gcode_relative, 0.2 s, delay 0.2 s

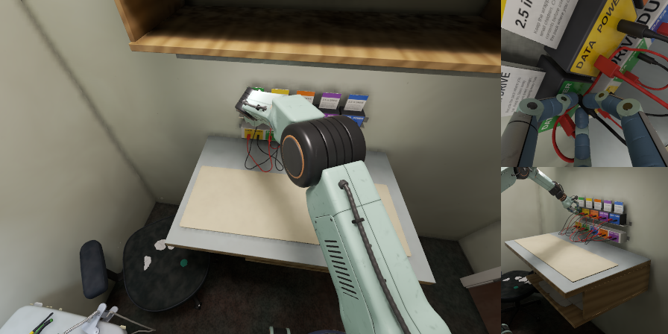R 760 289 1026, 71 -3 -70, -70 0 -71, 10, tips 0 -18 146, 10 1 143, -11 2 144. Base. Head 8 50. Camera 44 221 1555, 64 9 -76, 14 -99 0

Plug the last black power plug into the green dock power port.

G91 G1 X2.1 Y-0.2 Z0.1 A0.2 B-0.5 C0.0 S11.7
M100 (thumb) 0.0 -4.0 1.2
